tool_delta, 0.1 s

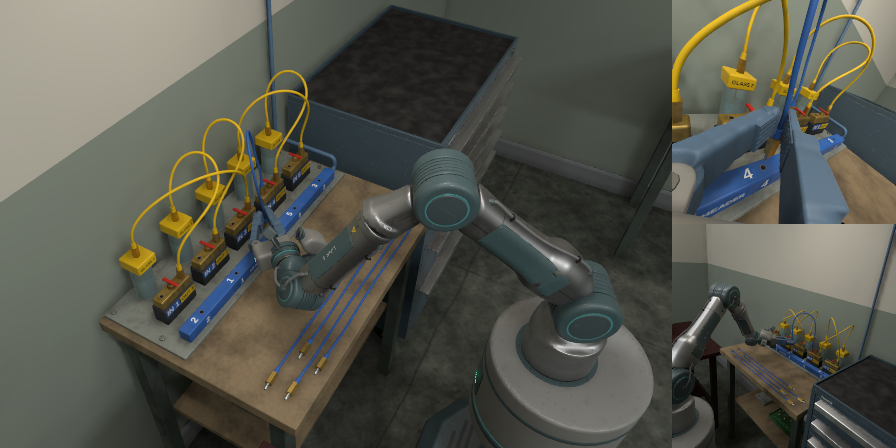R -134 931 977, -36 4 93, 93 -8 37, 7. Base. Camera 1051, 2 70 71, 100 -3 0

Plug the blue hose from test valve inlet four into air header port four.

R500500501500500500493 B500500500
